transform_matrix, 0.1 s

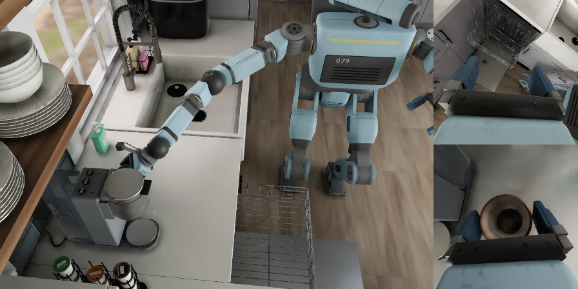R 722 -882 991, 24 -72 -65, -95 -32 0, 94. L 603 89 1242, 25 -76 -59, -92 -38 10, 94. Camera 1503 -443 2049, -67 -9 -74, -11 99 -2
right matrix: 0.211 -0.947 0.243 0.722 -0.620 -0.322 -0.716 -0.882 0.756 0.000 -0.655 0.991; gripper: 0.094
left matrix: 0.308 -0.917 0.253 0.603 -0.518 -0.385 -0.764 0.089 0.798 0.105 -0.594 1.242; gripper: 0.094

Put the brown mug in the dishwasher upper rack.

right matrix: 0.210 -0.947 0.243 0.722 -0.620 -0.321 -0.716 -0.882 0.756 0.000 -0.655 0.991; gripper: 0.054
